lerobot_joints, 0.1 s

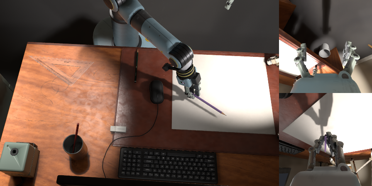R joints 43 -3 46 4 -66 -15, 674 -189 797, 36 10 -93, -27 96 0, 7. L joints 27 0 90 0 -115 0, 501 241 870, 0 0 -100, 0 100 0, 104. Torso joints 488. Camera 909 -666 1850, -33 28 -90, 66 75 -1
{"right_j1.pos": 42.9, "right_j2.pos": -2.8, "right_j3.pos": 45.9, "right_j4.pos": 3.7, "right_j5.pos": -66.3, "right_j6.pos": -14.9, "right_grip.pos": 6, "left_j1.pos": 26.6, "left_j2.pos": 0.0, "left_j3.pos": 89.8, "left_j4.pos": -0.1, "left_j5.pos": -115.0, "left_j6.pos": 0.0, "left_grip.pos": 100, "t1.pos": 488.1}

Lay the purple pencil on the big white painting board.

{"right_j1.pos": 43.1, "right_j2.pos": -2.7, "right_j3.pos": 43.9, "right_j4.pos": 3.9, "right_j5.pos": -64.3, "right_j6.pos": -15.3, "right_grip.pos": 0, "left_j1.pos": 26.6, "left_j2.pos": 0.0, "left_j3.pos": 89.8, "left_j4.pos": 0.0, "left_j5.pos": -115.0, "left_j6.pos": 0.0, "left_grip.pos": 100, "t1.pos": 488.1}
